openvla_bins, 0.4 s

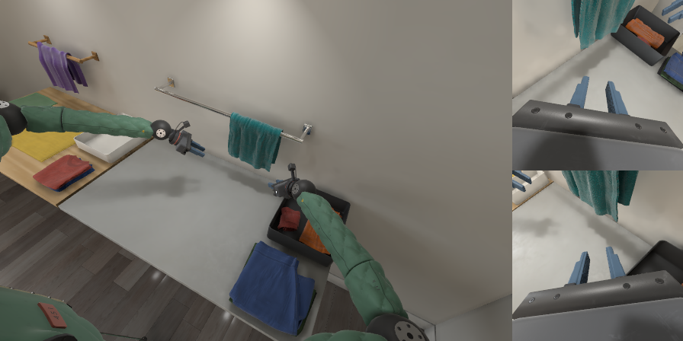R 81 58 1054, -45 -9 89, 87 -29 41, 31. L -261 -91 1154, 74 41 53, 11 71 -70, 32. Base. Camera 1011, 9 -71 -70

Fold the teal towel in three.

142 107 153 139 118 127 72 150 110 152 127 144 127 74 128 128 128
